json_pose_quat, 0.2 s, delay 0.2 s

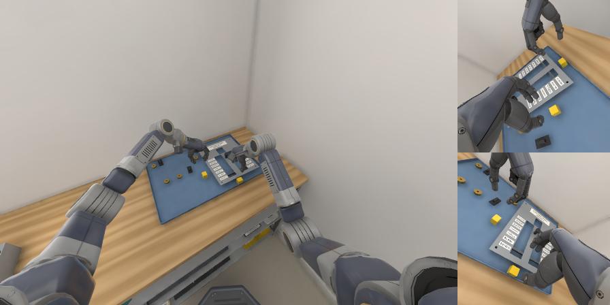R 601 -75 138, 0 0 -100, 90 43 0, 53, tips 15 13 124, 24 81 125, 6 80 125, -10 40 66, -21 39 60. L 644 111 138, 0 0 -100, -42 91 0, 35, tips 15 -22 125, 24 -72 126, 6 -72 125, -10 -40 66, -21 -39 60. Base. Head -3 43. Camera 118 -5 672, 73 -4 -68, -5 -100 0
{"right": {"position": [0.601, -0.075, 0.138], "rotation": [0.000, 0.533, 0.846, 0.000], "gripper": 0.053, "thumb": [0.015, 0.013, 0.124], "index": [0.024, 0.081, 0.125], "middle": [0.006, 0.080, 0.125], "ring": [-0.010, 0.040, 0.066], "little": [-0.021, 0.039, 0.060]}, "left": {"position": [0.644, 0.111, 0.138], "rotation": [0.000, -0.217, 0.976, -0.002], "gripper": 0.035, "thumb": [0.015, -0.022, 0.125], "index": [0.024, -0.072, 0.126], "middle": [0.006, -0.072, 0.125], "ring": [-0.010, -0.040, 0.066], "little": [-0.021, -0.039, 0.060]}, "base": [0.000, 0.000, 0.000], "head": [-0.051, 0.749]}

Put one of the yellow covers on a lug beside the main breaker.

{"right": {"position": [0.600, -0.078, 0.118], "rotation": [0.001, 0.533, 0.846, -0.001], "gripper": 0.046, "thumb": [0.015, 0.018, 0.124], "index": [0.024, 0.076, 0.125], "middle": [0.006, 0.075, 0.125]}, "left": {"position": [0.644, 0.113, 0.138], "rotation": [0.000, -0.218, 0.976, -0.003], "gripper": 0.034, "index": [0.023, -0.072, 0.126], "ring": [-0.010, -0.040, 0.067], "little": [-0.020, -0.039, 0.060]}}
